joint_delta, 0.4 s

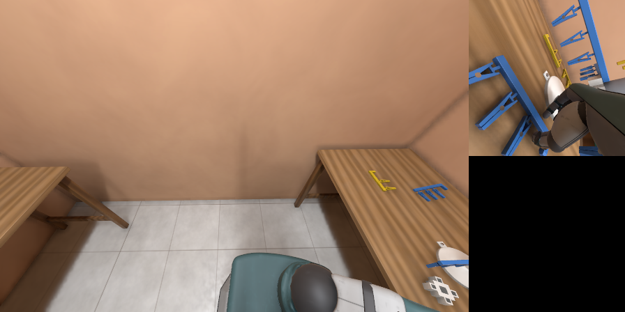R joints 108 55 76 7 -35, -170 -686 16, -38 -6 -92, 16 -99 0, 17, tips 15 24 124, 15 69 125, 6 44 74. Torso joints 487. Base. Head 8 46. Camera 19 183 719, 68 9 -72, 13 -99 0

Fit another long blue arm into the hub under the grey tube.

R500502500498500494t500504500i500495500m500500500 B500500500
